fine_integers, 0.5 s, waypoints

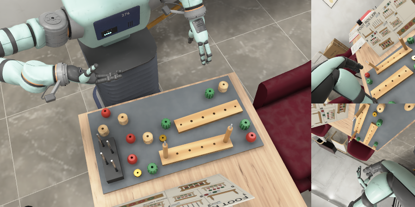R 473 -137 421, 41 77 49, -6 56 -83, 81, tips 13 -10 103, 18 89 104, 3 90 105. L 455 164 316, 0 0 -100, -100 0 0, 81, tips 13 10 103, 18 -89 104, 3 -90 105. Camera 990 -202 1077, -47 18 -86, 43 90 -5
47327,-13684,42065,-9772,4216,-1493,8060,1271,-1039,10329,1782,8901,10427,340,8965,10527,45488,16409,31600,22214,-22196,-20,8060,1267,1032,10331,1784,-8904,10426,345,-8953,10525

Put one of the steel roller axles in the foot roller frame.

58473,-19482,39722,433,16108,1812,8060,1258,-1031,10331,1784,8896,10429,337,8961,10529,45510,16398,31590,22214,-22201,-15,8060,1267,1032,10331,1784,-8904,10426,345,-8953,10525
